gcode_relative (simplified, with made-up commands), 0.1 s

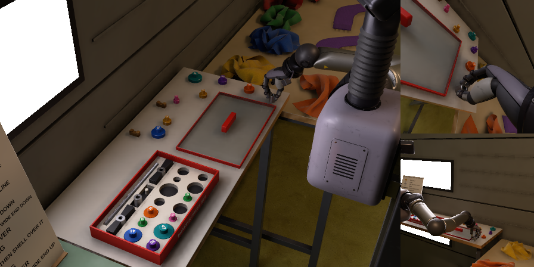R 361 -420 24, 0 0 -100, 94 -33 0, 13, tips 13 26 104, 20 50 105, 5 53 105, -9 34 52. Base. Camera -40 882 914, 35 -71 -61, -89 -45 0

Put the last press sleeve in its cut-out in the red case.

G91 G1 X1.2 Y4.4 Z12.2 A0.0 B0.0 C1.0 S0.0
M100 (ring) 0.0 0.0 -1.6
